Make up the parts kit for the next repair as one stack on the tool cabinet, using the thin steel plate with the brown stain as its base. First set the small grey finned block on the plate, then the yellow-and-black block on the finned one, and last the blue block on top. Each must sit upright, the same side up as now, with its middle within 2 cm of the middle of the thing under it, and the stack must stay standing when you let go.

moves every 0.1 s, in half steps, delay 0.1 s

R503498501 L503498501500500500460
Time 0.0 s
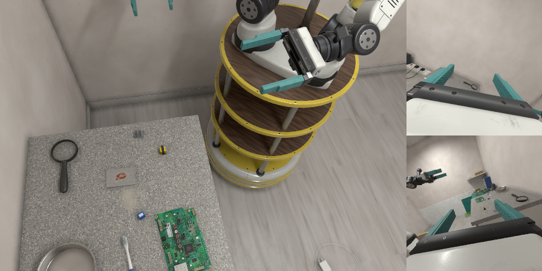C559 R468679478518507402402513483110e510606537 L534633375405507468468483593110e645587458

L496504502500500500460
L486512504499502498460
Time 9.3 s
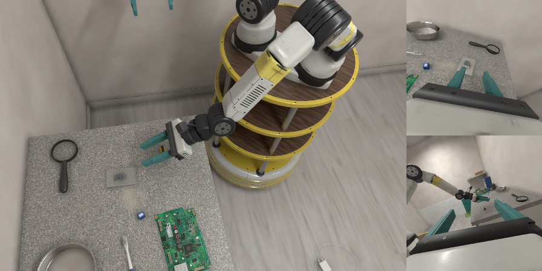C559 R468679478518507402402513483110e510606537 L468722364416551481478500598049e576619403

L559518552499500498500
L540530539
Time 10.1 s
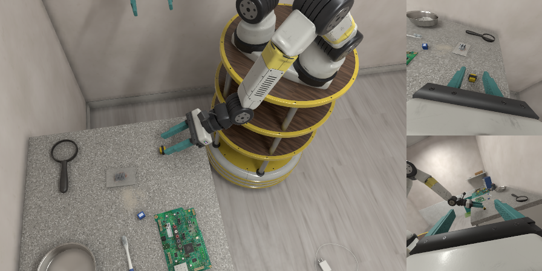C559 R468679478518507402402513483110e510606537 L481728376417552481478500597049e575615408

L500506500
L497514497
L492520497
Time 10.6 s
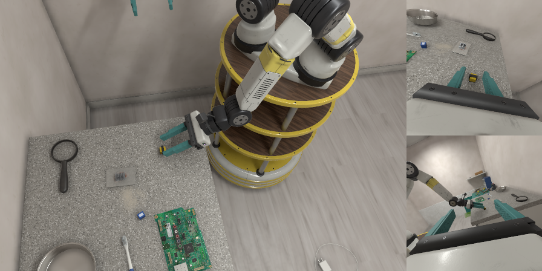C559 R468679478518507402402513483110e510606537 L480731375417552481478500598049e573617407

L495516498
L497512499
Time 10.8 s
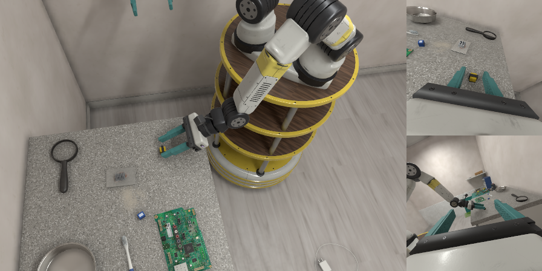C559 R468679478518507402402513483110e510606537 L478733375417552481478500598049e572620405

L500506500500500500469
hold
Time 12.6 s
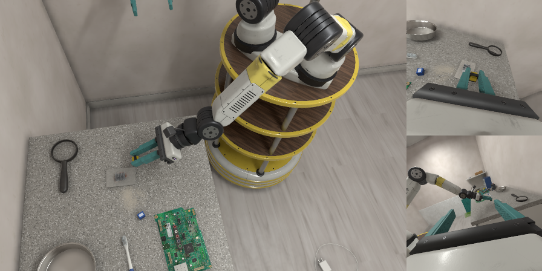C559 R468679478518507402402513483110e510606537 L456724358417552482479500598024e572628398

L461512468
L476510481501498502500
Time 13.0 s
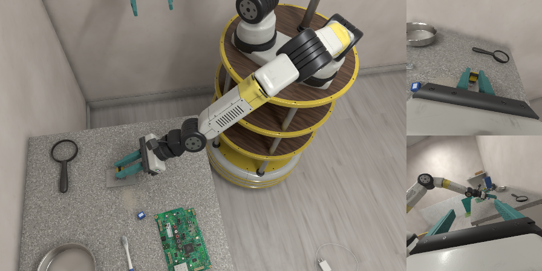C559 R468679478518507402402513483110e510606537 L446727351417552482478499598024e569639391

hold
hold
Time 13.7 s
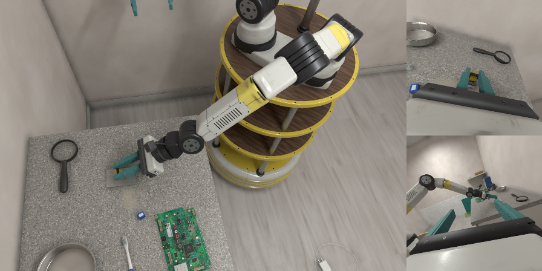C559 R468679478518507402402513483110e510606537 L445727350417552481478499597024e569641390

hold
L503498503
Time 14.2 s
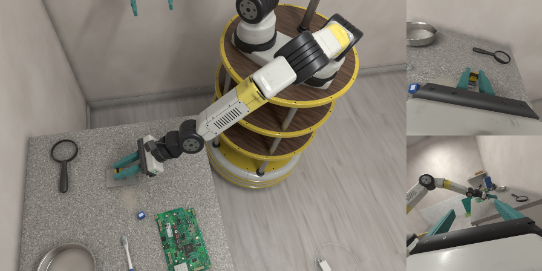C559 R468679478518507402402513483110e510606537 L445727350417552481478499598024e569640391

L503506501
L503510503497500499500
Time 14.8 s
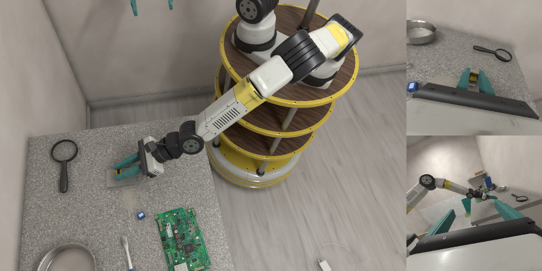C559 R468679478518507402402513483110e510606537 L446730351417552481478500598024e567641392

L503502501500500500522
L503500501
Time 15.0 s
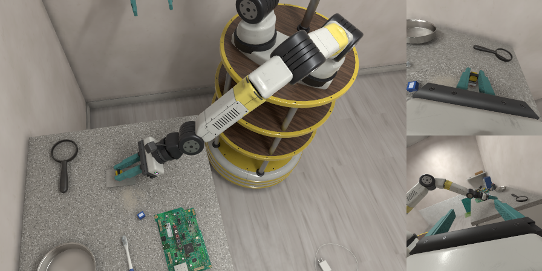C559 R468679478518507402402513483110e510606537 L446730350417552481478500598024e567641392

L503500501
hold
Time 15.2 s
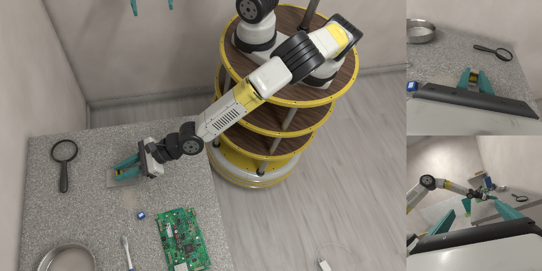C559 R468679478518507402402513483110e510606537 L446731350417552481478500598024e567641392

hold
hold
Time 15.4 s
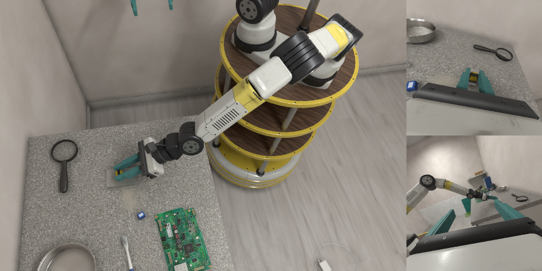C559 R468679478518507402402513483110e510606537 L446731350417552481478500598024e566641392

hold
hold
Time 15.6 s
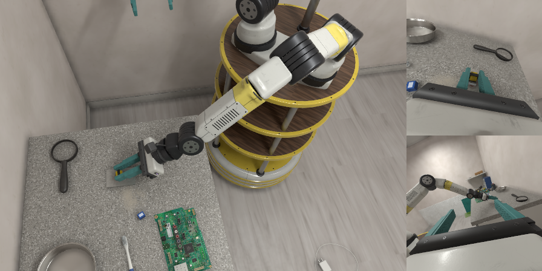C559 R468679478518507402402513483110e510606537 L446731350417552481478500598027e566641392

hold
hold
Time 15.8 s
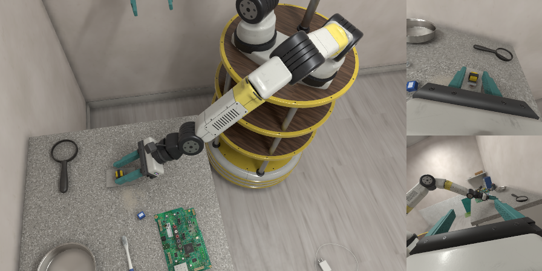C559 R468679478518507402402513483110e510606537 L446731350417552481478501598046e566641392

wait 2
L508490503
L512480503
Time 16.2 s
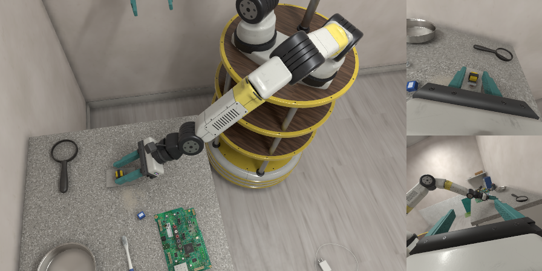C559 R468679478518507402402513483110e510606537 L446731350417552481478500598046e566641392

L520462500
L528450494500496500500
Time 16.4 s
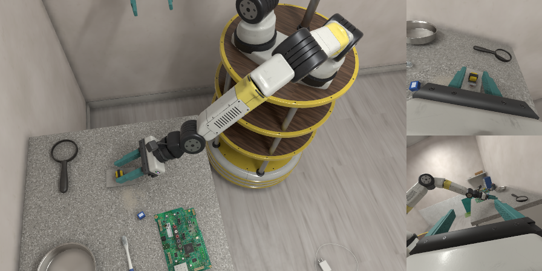C559 R468679478518507402402513483110e510606537 L447728351417552481478500598046e567640392

L544444471501486502500
L556452450501476502493
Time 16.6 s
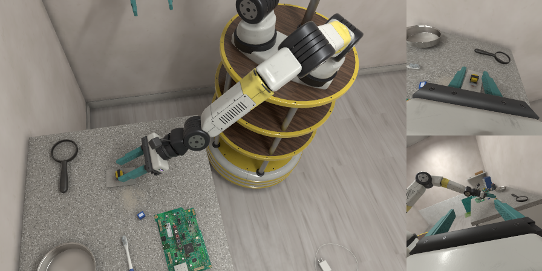C559 R468679478518507402402513483110e510606537 L450722349417552479475500597046e570635393

L565470430500470500500
L566488419500468500500
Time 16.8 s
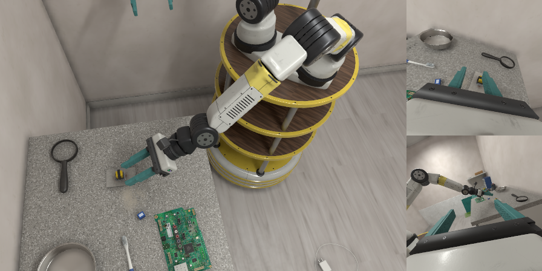C559 R468679478518507402402513483110e510606537 L457718343420552471466500594046e571629397

L560512415500468500500
L547530421500468500500
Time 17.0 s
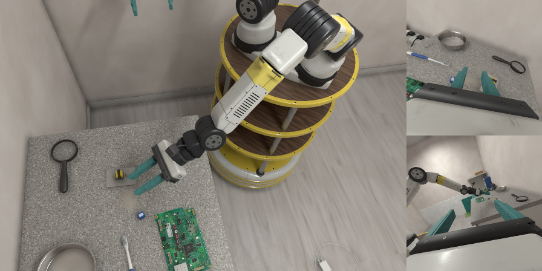C559 R468679478518507402402513483110e510606537 L463717333424552462455500589039e571626400

L528540443498476501500e442534527
L515542462498482501500e442540527
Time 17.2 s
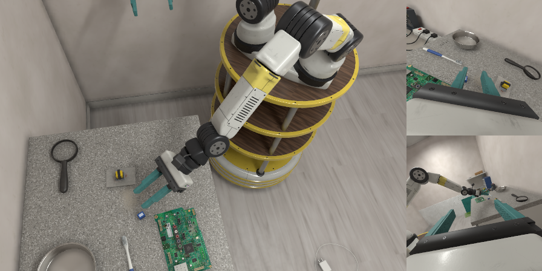C559 R468679478518507402402513483110e510606537 L468722325428552454445499584039e567628402

L504532480e458534515
L500522491
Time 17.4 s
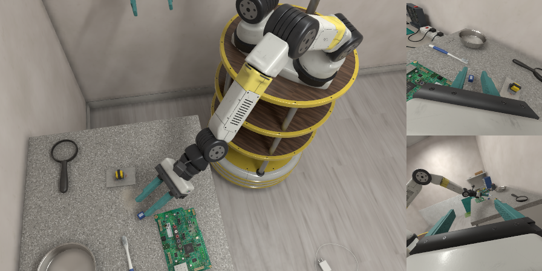C559 R468679478518507402402513483110e510606537 L468726322431552450441499581039e562632404

hold
L503502501
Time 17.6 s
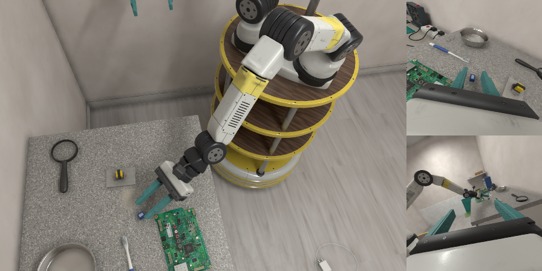C559 R468679478518507402402513483110e510606537 L468728321431552450441500581039e559634405

hold
hold
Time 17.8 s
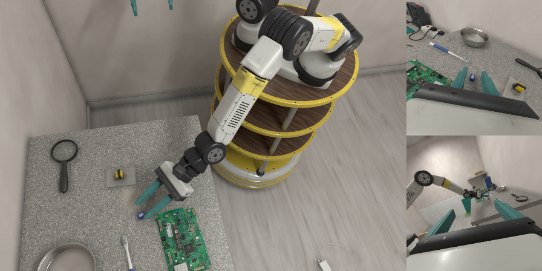C559 R468679478518507402402513483110e510606537 L468728321431552449441500581039e559634405

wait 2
L502498499
hold
L504498498
hold
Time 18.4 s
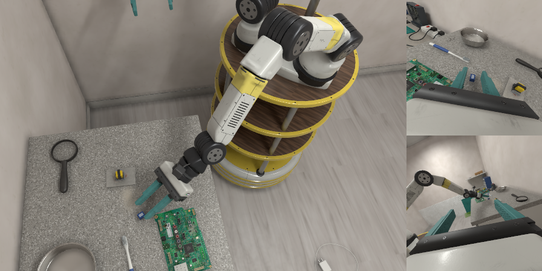C559 R468679478518507402402513483110e510606537 L468728321431552449441500581039e559634405

hold
hold
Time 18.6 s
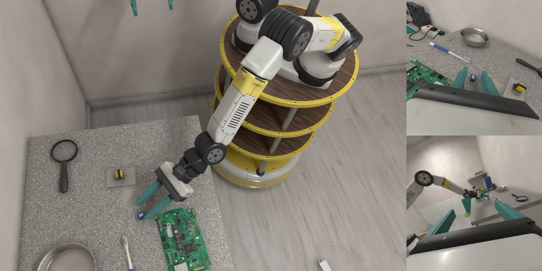C559 R468679478518507402402513483110e510606537 L468728321431552449441500581039e559634405

L500504500
L497512497
L494520496
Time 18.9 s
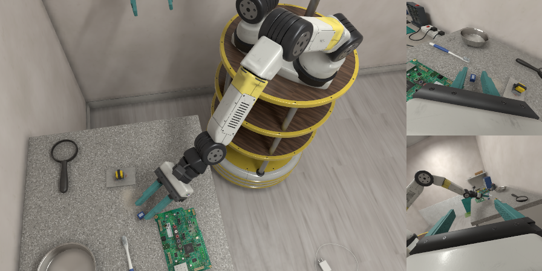C559 R468679478518507402402513483110e510606537 L468729321431552449441500581039e559635405

L493524494500498500500
L495520494
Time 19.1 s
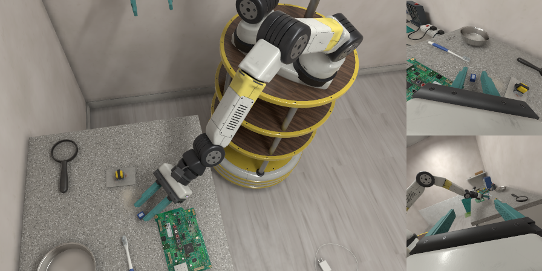C559 R468679478518507402402513483110e510606537 L467731320431552449441500581039e558637404

L497516497
L498508496
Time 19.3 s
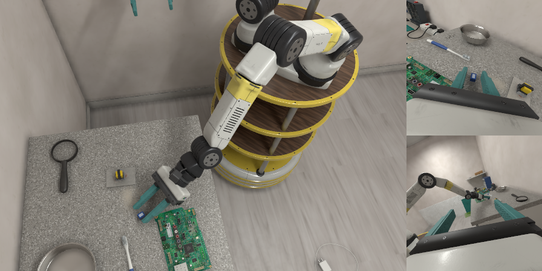C559 R468679478518507402402513483110e510606537 L466734319431552449440500580039e556640404

L499506498500500500470
hold
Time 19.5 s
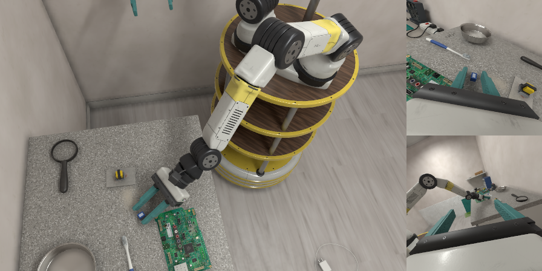C559 R468679478518507402402513483110e510606537 L466735319431552449440500580039e556641404

L503502501
hold
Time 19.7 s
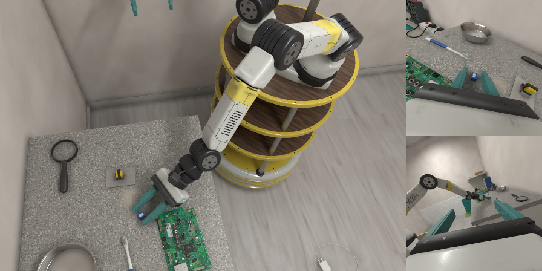C559 R468679478518507402402513483110e510606537 L465736319431552449440500580033e555641403

hold
hold
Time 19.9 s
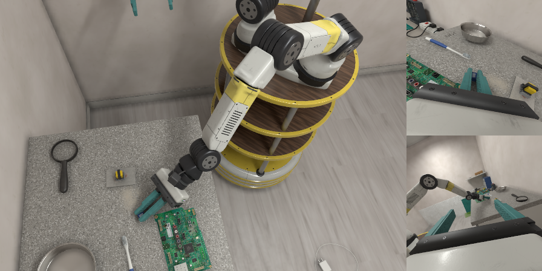C559 R468679478518507402402513483110e510606537 L465736319431552449440500580014e555642403

hold
L503490501
L501480502
L499464507498506501500
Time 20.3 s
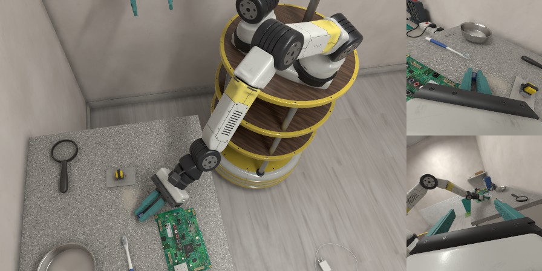C559 R468679478518507402402513483110e510606537 L465735319431552449440500580014e556641403

L494452516500510500500
L480442533500518500500
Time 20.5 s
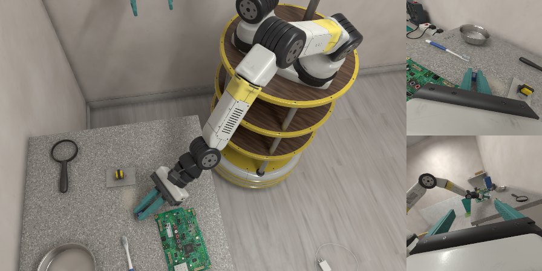C559 R468679478518507402402513483110e510606537 L465732319431551450441500581014e557639403

L468442555500526500500
L457456573501532502500
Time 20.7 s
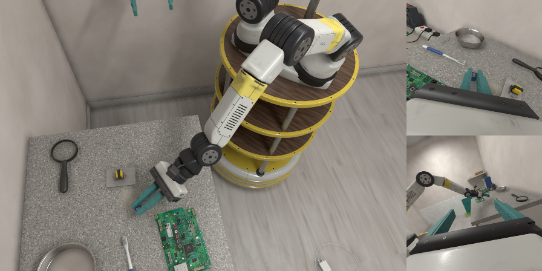C559 R468679478518507402402513483110e510606537 L463726322428552454446500584014e561635402

L450472583501534502500
L450486583500532500500
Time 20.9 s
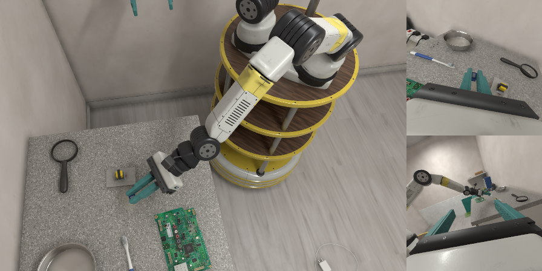C559 R468679478518507402402513483110e510606537 L458721330423552462456500590014e566632399

L456498576500528500500
L465506563501522502500
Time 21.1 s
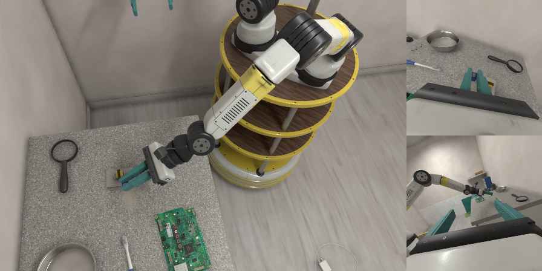C559 R468679478518507402402513483110e510606537 L452720339419552471467501594014e568633397

L475510547501516502500
L486512531
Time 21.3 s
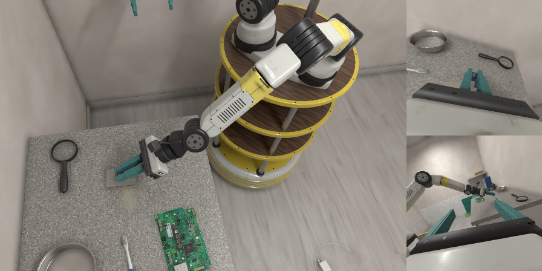C559 R468679478518507402402513483110e510606537 L448720346417552478475501597014e569635394

L493510519500504500500
L499504512
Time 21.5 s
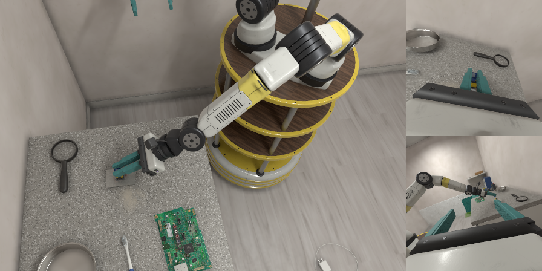C559 R468679478518507402402513483110e510606537 L446722349416551481478500598014e568636394

hold
hold
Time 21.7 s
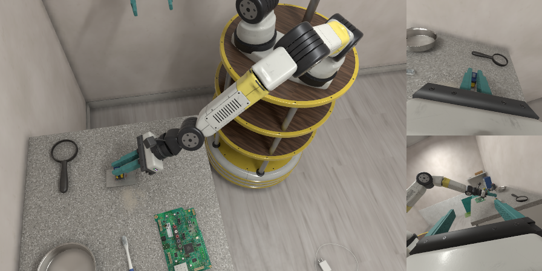C559 R468679478518507402402513483110e510606537 L445722350416552482479501598014e568636394

hold
L503504501
L503508501501500502500
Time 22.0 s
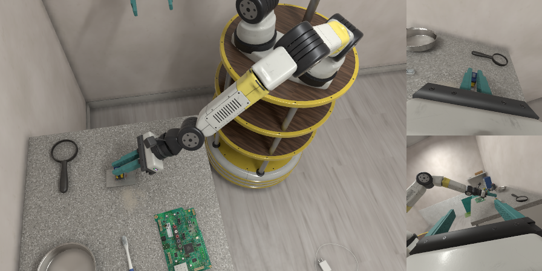C559 R468679478518507402402513483110e510606537 L446722350416551482479501598014e568636394

L503510501
L503510501
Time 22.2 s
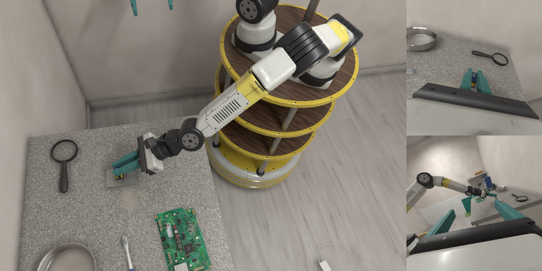C559 R468679478518507402402513483110e510606537 L445724350416551482479500598014e567637394

L503508501
L503506501
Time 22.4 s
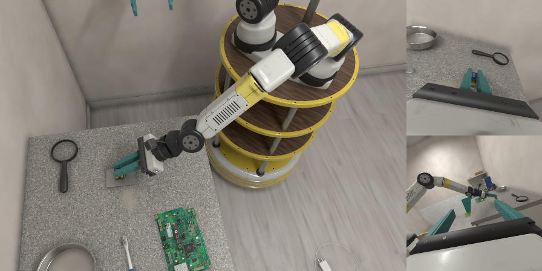C559 R468679478518507402402513483110e510606537 L445725350416551482479500598014e567638394

L503504501502500499500
L503502501502500499522
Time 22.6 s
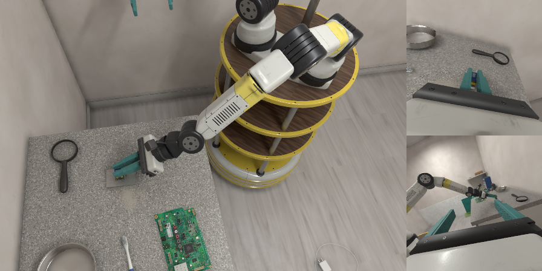C559 R468679478518507402402513483110e510606537 L445726350416551482479500598014e566638394

L503500501
L503500503
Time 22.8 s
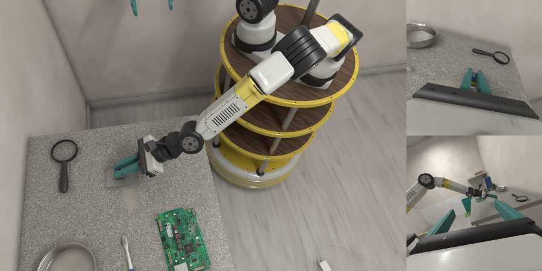C559 R468679478518507402402513483110e510606537 L445726350416552483479499598014e567639393

hold
hold
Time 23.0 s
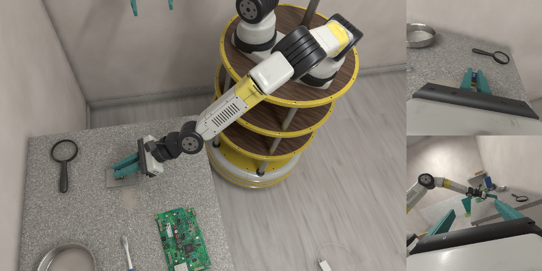C559 R468679478518507402402513483110e510606537 L445726350416552483479499598018e567639393

hold
hold
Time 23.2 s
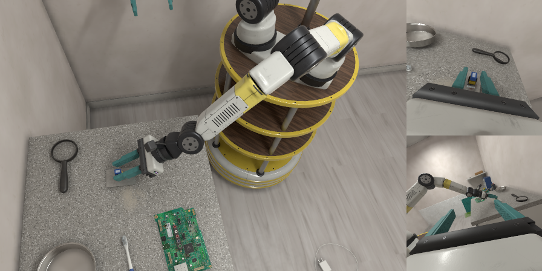C559 R468679478518507402402513483110e510606537 L445727350416552483479499598036e567639393

hold
L508490503
L515478504
